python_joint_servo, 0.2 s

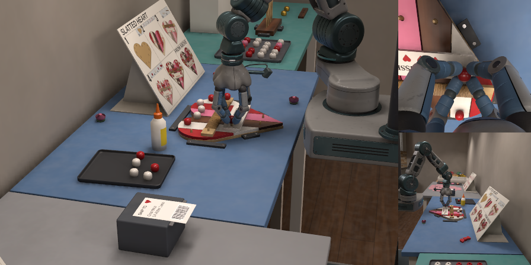R joints 68 -105 18 121 0 41 -15, 385 43 57, 0 0 -100, 63 78 0, 16, tips 0 -18 157, 17 0 158, 0 17 157, -17 0 157. Torso joints 580. Base. Camera 2 1707 783, 25 -87 -41, -96 -27 -1
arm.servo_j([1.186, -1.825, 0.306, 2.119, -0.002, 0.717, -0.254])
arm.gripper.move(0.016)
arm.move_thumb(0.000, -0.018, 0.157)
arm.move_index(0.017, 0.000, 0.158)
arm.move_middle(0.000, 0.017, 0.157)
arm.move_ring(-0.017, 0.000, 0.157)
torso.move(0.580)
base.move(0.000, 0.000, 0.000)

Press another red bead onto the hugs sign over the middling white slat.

arm.servo_j([1.185, -1.824, 0.318, 2.124, -0.002, 0.701, -0.254])
arm.gripper.move(0.001)
arm.move_thumb(0.000, -0.011, 0.153)
arm.move_index(0.003, 0.000, 0.150)
arm.move_middle(0.000, 0.005, 0.151)
arm.move_ring(-0.004, 0.000, 0.150)
